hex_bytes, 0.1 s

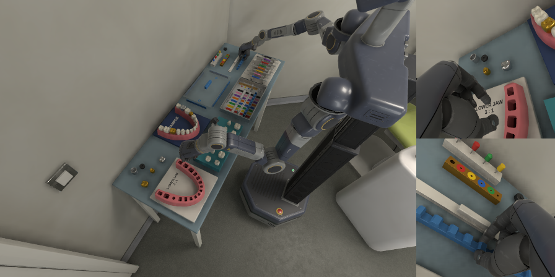R 249 1002 1310, -1 100 0, -88 -1 48, 0, tips 15 36 124, 16 58 125, 7 44 69, -10 40 61, -21 40 55. L -75 851 451, 0 100 0, 98 0 -21, 8, tips 15 -31 124, 15 -63 125, 6 -44 75, -10 -40 66, -21 -39 60. Base. Camera 1025, 0 84 54, 100 0 0

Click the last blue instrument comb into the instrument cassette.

7FD8017BA800800800FFF8008008008008008008008017F48018077F47F77FC7ED800800800800800800EA1800800800800800800800800800800800800800800800800800800
